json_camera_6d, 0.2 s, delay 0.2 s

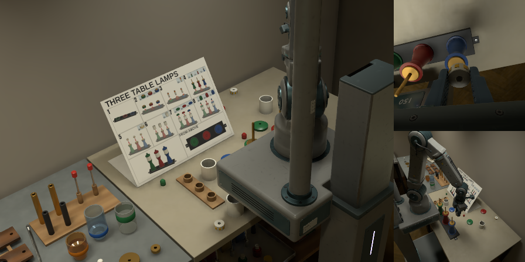R 335 -171 1699, 12 85 51, 86 -34 38, 29. Base. Camera 1899, -7 -82 -57
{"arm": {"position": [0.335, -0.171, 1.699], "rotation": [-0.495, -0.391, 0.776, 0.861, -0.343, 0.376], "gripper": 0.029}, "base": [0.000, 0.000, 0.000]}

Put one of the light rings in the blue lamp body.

{"arm": {"position": [0.342, -0.150, 1.684], "rotation": [-0.495, -0.387, 0.778, 0.861, -0.341, 0.378], "gripper": 0.019}, "base": [0.000, 0.000, 0.000]}
